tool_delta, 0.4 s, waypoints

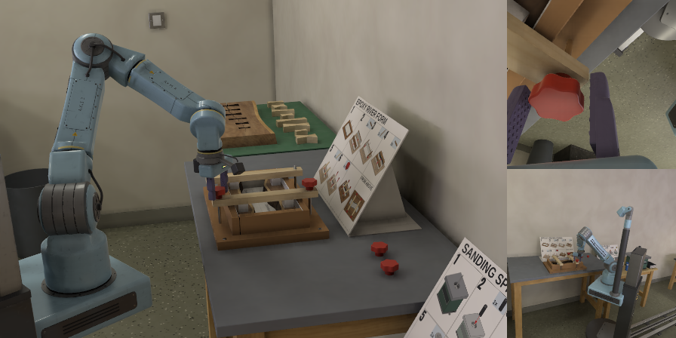R -130 582 1605, 0 100 0, -46 0 -89, 52. Base. Camera 693, -1 31 95, 100 5 0

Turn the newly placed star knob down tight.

R519492500500500404500 B500500500
